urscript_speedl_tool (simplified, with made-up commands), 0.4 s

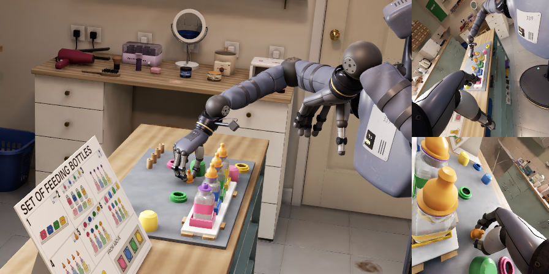R 2 754 1895, 0 100 0, -79 0 -61, 20, tips 15 29 124, 24 64 125, 6 63 125, -10 40 63, -21 40 57. L 285 442 1362, 0 100 0, 36 0 -93, 96, tips 15 12 123, 21 -106 124, 4 -106 125, -13 -107 122, -28 -104 102. Camera 784, 2 32 95, 100 -7 0

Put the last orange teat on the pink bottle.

right: speedl(in_tool([0.064, 0.036, -0.161, 0.01, 0.00, -0.01]), a=5)
right: rq_move(244)
right: set_thumb([0.000, 0.000, 0.000])
right: set_index([0.000, -0.002, 0.000])
right: set_middle([0.000, 0.000, 0.000])
right: set_ring([0.000, 0.000, -0.008])
right: set_little([0.000, 0.000, -0.006])
left: speedl(in_tool([0.000, 0.000, 0.000, 0.00, 0.00, 0.00]), a=5)
left: rq_move(0)
left: set_thumb([0.000, 0.000, 0.000])
left: set_index([0.000, 0.000, 0.000])
left: set_middle([0.000, 0.000, 0.000])
left: set_ring([0.000, 0.000, 0.000])
left: set_little([0.000, 0.000, 0.000])
